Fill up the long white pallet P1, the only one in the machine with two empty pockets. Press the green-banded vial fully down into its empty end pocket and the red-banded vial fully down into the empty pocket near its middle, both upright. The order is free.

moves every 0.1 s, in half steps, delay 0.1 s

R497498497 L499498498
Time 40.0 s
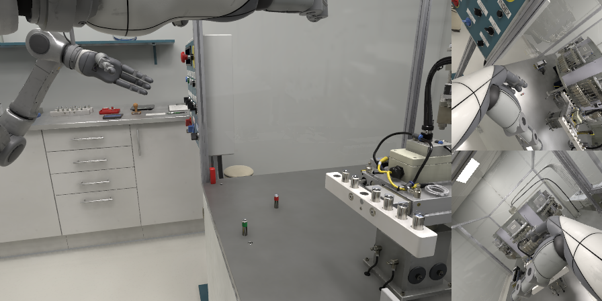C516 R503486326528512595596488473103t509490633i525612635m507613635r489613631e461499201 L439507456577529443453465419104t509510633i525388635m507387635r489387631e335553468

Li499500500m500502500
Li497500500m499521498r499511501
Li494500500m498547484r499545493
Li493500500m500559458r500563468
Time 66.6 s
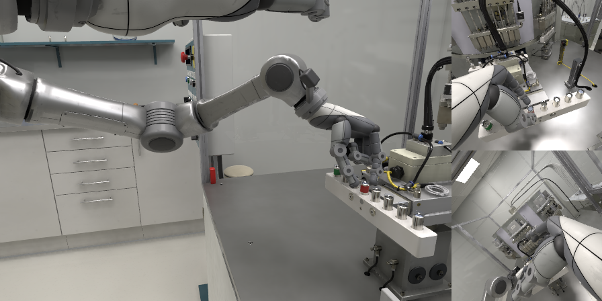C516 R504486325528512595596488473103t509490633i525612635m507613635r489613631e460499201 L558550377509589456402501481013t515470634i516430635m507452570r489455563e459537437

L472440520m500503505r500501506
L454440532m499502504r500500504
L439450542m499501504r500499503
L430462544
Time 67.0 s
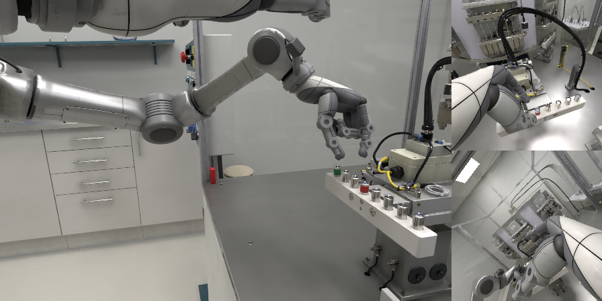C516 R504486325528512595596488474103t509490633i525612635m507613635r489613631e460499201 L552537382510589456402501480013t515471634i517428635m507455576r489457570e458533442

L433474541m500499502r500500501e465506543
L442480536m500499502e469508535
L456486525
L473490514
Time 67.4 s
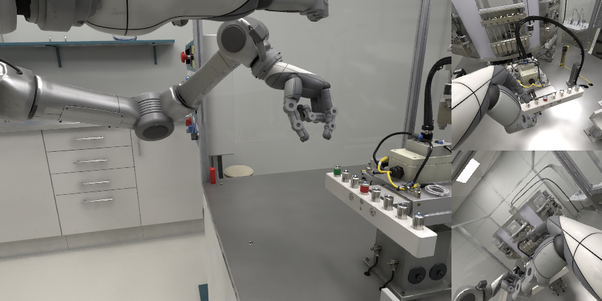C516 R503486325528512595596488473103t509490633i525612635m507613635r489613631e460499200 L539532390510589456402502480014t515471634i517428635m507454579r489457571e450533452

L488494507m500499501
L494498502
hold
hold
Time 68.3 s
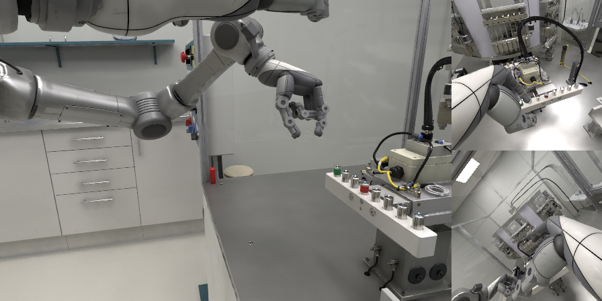C516 R504486325528512595596488473103t509490633i525612635m507613635r489613631e460499201 L537531391509589456402501481014t515471634i517428635m507453580r489457571e448533454

done
